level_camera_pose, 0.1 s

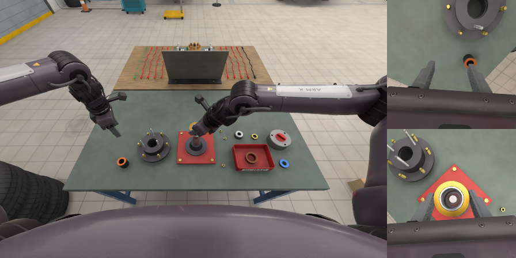R 13 497 355, -40 85 34, 64 0 77, 61. L -335 492 346, 0 100 0, 45 0 -89, 60. Base. Head 0 55. Camera 685, 0 82 57, 100 0 0
R503624339460585534564500577061 L416623337500600500545500411060 B500500500 E500500

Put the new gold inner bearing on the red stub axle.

R503624339460585533564500577051 B498500500 E501500
